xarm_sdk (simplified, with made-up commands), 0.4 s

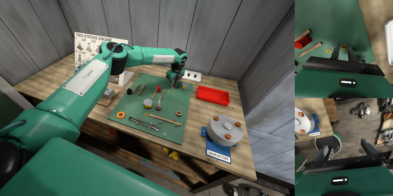R 397 -424 253, 0 0 -100, 0 -100 0, 110. L 763 95 23, 0 0 -100, 78 -63 0, 27. Base. Head 22 46. Camera 130 28 548, 64 26 -73, 37 -93 0
right.set_servo_cartesian([397.5, -424.0, 253.3, -179.9, 0.1, 0.0])
right.set_gripper_position(850)
left.set_servo_cartesian([763.0, 95.0, 22.8, 179.8, 0.1, 51.2])
left.set_gripper_position(207)
base.move(0.0, 0.0, 0.0)
head.move(21.8, 46.4)

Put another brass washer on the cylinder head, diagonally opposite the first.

right.set_servo_cartesian([397.4, -424.0, 253.2, -180.0, 0.0, 0.0])
left.set_servo_cartesian([762.8, 94.5, 20.1, 179.9, 0.0, 51.2])
left.set_gripper_position(152)
head.move(21.7, 46.4)
